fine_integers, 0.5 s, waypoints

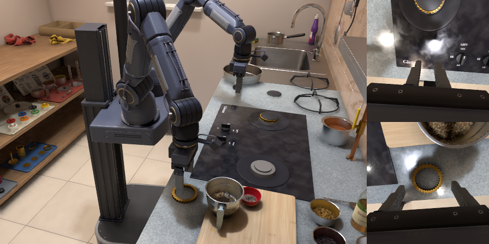R 284 -541 62, 1 0 -100, -19 -98 0, 93. L 460 -28 141, 0 0 -100, -19 -98 0, 26. Base. Camera 345 -1238 652, -8 87 -49, 99 10 1
28408,-54056,6184,31268,-2970,95,9311,46011,-2845,14135,-31273,2939,34,2590,0,0,0

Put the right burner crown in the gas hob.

28476,-53911,1375,31281,-2961,50,9311,45998,-2827,14124,-31267,2936,33,2590,2,1,0
